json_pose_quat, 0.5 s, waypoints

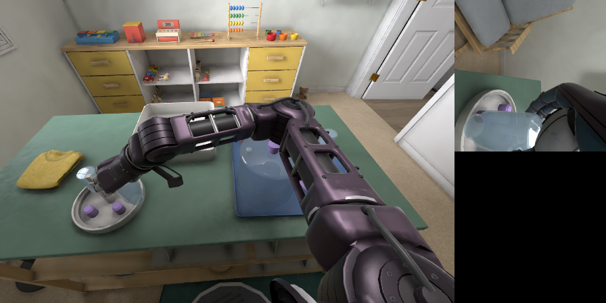R 445 98 180, 55 14 -82, -24 97 0, 44, tips 12 11 104, 18 68 105, 3 67 106, -10 65 102, -23 63 92. Base. Head -24 47. Camera 124 -33 550, 62 -27 -73, -40 -92 0
{"arm": {"position": [0.445, 0.098, 0.180], "rotation": [0.295, -0.115, 0.948, 0.036], "gripper": 0.044, "thumb": [0.012, 0.011, 0.104], "index": [0.018, 0.068, 0.105], "middle": [0.003, 0.067, 0.106], "ring": [-0.010, 0.065, 0.102], "little": [-0.023, 0.063, 0.092]}, "base": [0.000, 0.000, 0.000], "head": [-0.413, 0.822]}

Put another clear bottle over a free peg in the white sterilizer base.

{"arm": {"position": [0.480, 0.171, 0.147], "rotation": [0.295, -0.148, 0.943, 0.046], "gripper": 0.029, "thumb": [0.012, 0.029, 0.101], "index": [0.018, 0.058, 0.104], "middle": [0.004, 0.060, 0.103], "ring": [-0.011, 0.062, 0.101], "little": [-0.023, 0.064, 0.092]}}
